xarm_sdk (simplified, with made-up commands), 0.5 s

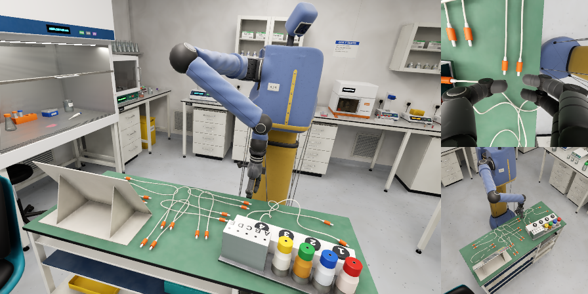R 585 -54 78, 0 -1 -100, -100 5 0, 24, tips 0 -24 159, 15 23 160, -15 22 160. Base. Camera 1572 50 718, -89 -25 -38, -29 95 6
arm.set_servo_cartesian([585.3, -54.2, 77.7, -179.9, -0.9, -93.1])
arm.set_gripper_position(135)
arm.move_thumb(0.0, -24.1, 159.1)
arm.move_index(15.2, 22.8, 160.0)
arm.move_middle(-15.2, 22.4, 160.2)
base.move(0.0, 0.0, 0.0)

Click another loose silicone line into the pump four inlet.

arm.set_servo_cartesian([574.6, -50.3, 75.5, -180.2, 0.5, -86.4])
arm.set_gripper_position(137)
arm.move_thumb(0.0, -24.0, 159.1)
arm.move_index(15.2, 23.3, 160.1)
arm.move_middle(-15.2, 22.3, 160.2)
base.move(0.0, 0.1, 0.0)
